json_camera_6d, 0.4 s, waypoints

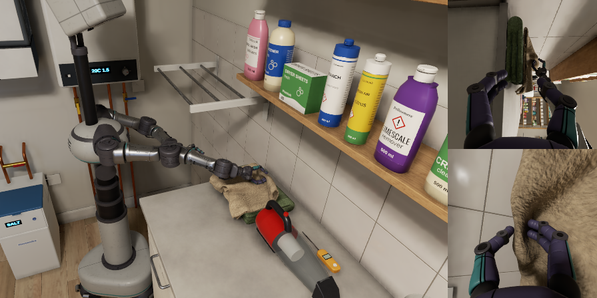R 160 108 1246, 95 20 23, -23 97 10, 16, tips 0 -16 96, 8 12 96, -8 11 96. L -100 37 1459, 90 30 -32, 4 -79 -61, 36, tips 0 24 96, 8 -23 97, -8 -24 97. Camera 843, 6 -86 -51
{"right": {"position": [0.160, 0.108, 1.246], "rotation": [0.207, 0.149, -0.967, -0.229, 0.968, 0.100], "gripper": 0.016, "thumb": [0.000, -0.016, 0.096], "index": [0.008, 0.012, 0.096], "middle": [-0.008, 0.011, 0.096]}, "left": {"position": [-0.100, 0.037, 1.459], "rotation": [0.438, -0.533, 0.724, 0.045, -0.791, -0.610], "gripper": 0.036, "thumb": [0.000, 0.024, 0.096], "index": [0.008, -0.023, 0.097], "middle": [-0.008, -0.024, 0.097]}}

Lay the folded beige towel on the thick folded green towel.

{"right": {"position": [0.160, 0.109, 1.247], "rotation": [0.215, 0.148, -0.965, -0.226, 0.969, 0.098], "gripper": 0.044, "thumb": [0.000, -0.028, 0.096], "index": [0.008, 0.027, 0.097], "middle": [-0.008, 0.027, 0.097]}, "left": {"position": [-0.100, 0.037, 1.459], "rotation": [0.438, -0.533, 0.724, 0.045, -0.791, -0.610], "gripper": 0.036, "thumb": [0.000, 0.024, 0.096], "index": [0.008, -0.023, 0.097], "middle": [-0.008, -0.024, 0.096]}}
